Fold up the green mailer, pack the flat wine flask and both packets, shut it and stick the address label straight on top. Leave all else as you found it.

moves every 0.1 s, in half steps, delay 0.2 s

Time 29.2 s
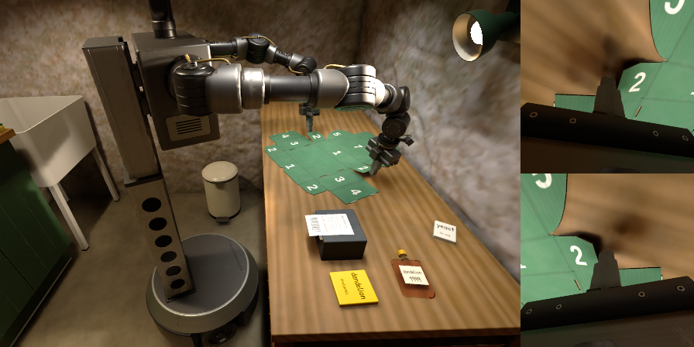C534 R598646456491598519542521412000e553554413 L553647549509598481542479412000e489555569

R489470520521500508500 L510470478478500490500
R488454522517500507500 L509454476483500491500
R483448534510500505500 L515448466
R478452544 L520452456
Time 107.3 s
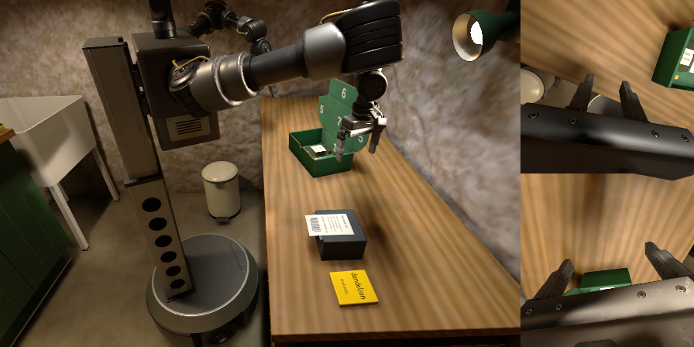C534 R567608425500600500408500462110e542520372 L511608566530595492528483406040e444524607

R499500496 L503500497 B500500448
B500500437
L502498493 B500500432
R499500496 B500500433
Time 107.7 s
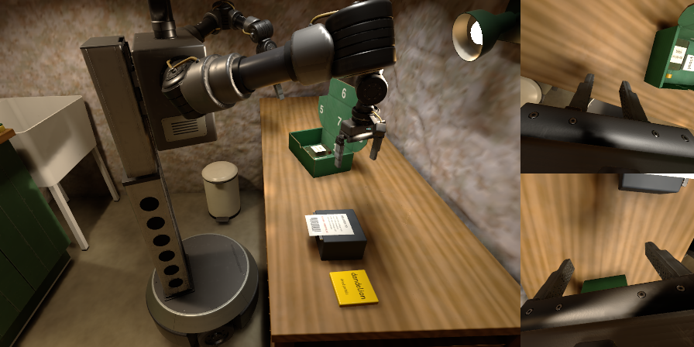C534 R563608413500600499405500469110e534520362 L520608558529595489520483404040e457524604

R498498501 B500500439
B500500452
B500500469
R501500504 L499500504 B500500486
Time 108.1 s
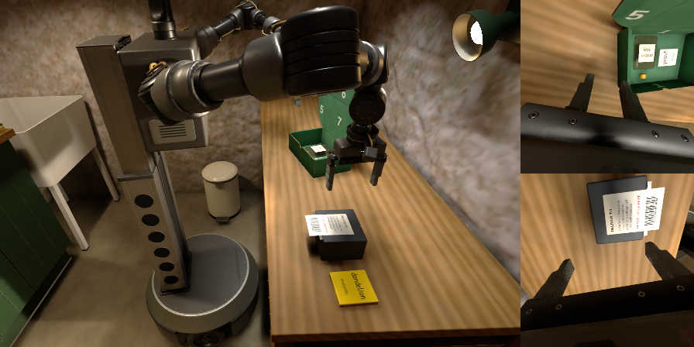C534 R552608385500600500401500487110e514520341 L537608535527595484502483401040e484524594

R502500506
R502498506
L499500502
L500500500
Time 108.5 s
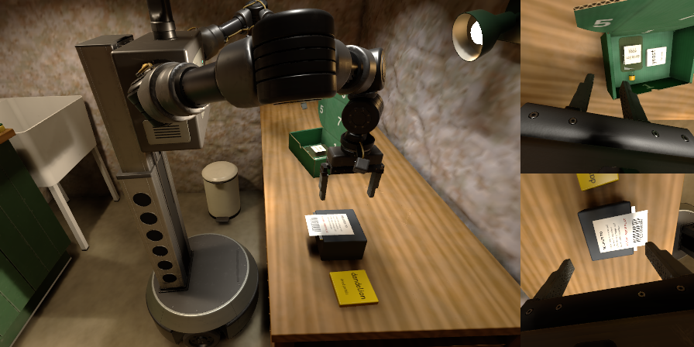C534 R548608377500600500400500493110e507520336 L541608528526595483496483402040e491524590

hold
hold
hold
R501504496
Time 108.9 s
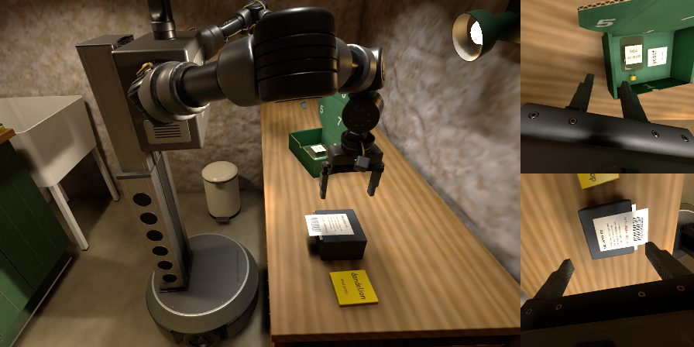C534 R548608378500600500400500493110e507520336 L541608529526595483496483402040e491524590

R500526465
R499550429
R498566406
R500566404
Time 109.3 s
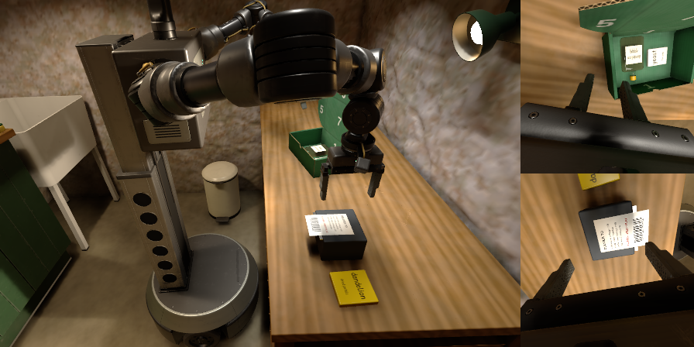C534 R548609376500600500400500493110e507521335 L541608529526595482496483402040e491524590

R501566408
R500564410500498500500
R502564410
R500562412e477550472
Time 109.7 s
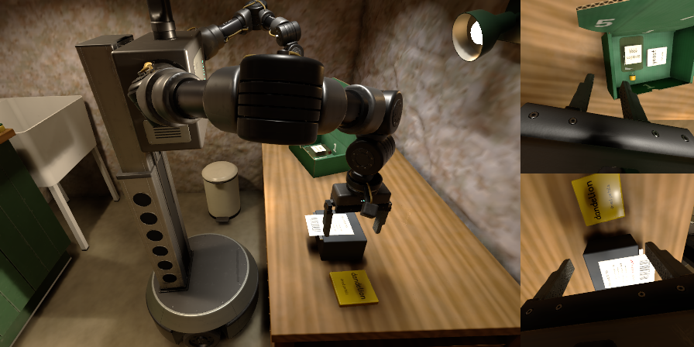C534 R548622357500600500400500493110e501530326 L541608529526595483496483402040e491524590

R499542442e483540480
R499516475e491516490
Re500500500
hold
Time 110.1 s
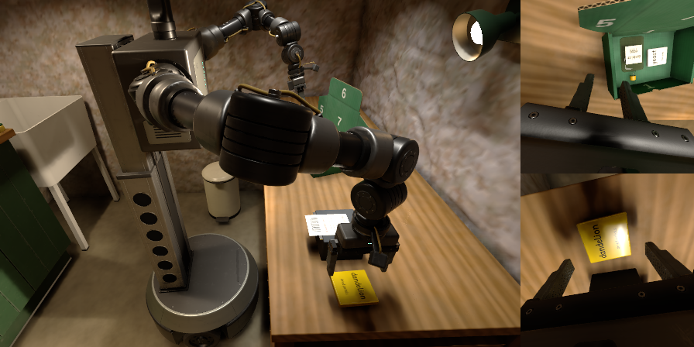C534 R548634341499600501400499492110e497539320 L541608529526595483496483402040e491524590

hold
hold
R502528501
R504554505
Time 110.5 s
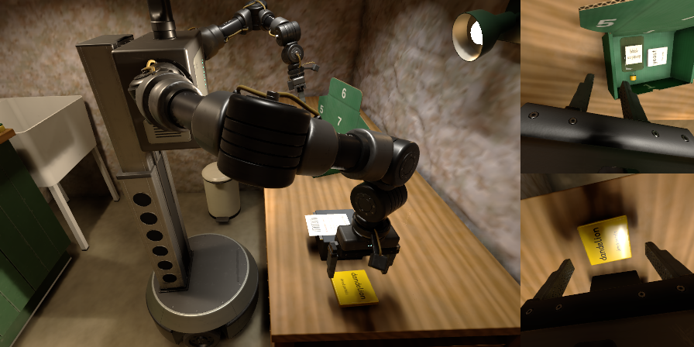C534 R548634341500600500400500492110e497539320 L541608529526595482496483402040e491524590

R502566506e512544505
R503560503499500498497
R501548502499500498496
R500534500
